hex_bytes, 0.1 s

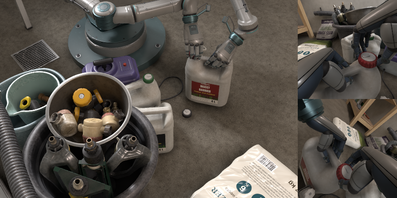R 141 1121 1175, -1 100 0, 20 0 -98, 42, tips 14 18 122, 21 75 123, 4 74 123, -13 68 120, -27 69 108. L 193 1159 1153, -56 81 16, 39 8 92, 11, tips 11 -30 121, 18 -61 122, 2 -51 122, -12 -49 119, -28 -52 106. Camera 1410, -4 77 64, 100 5 0

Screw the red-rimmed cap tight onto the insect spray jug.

800800800800800800B7080079282780084B81880583D824800800800800800800800800800800800800FFF800800800800800800800800800800800800800800800
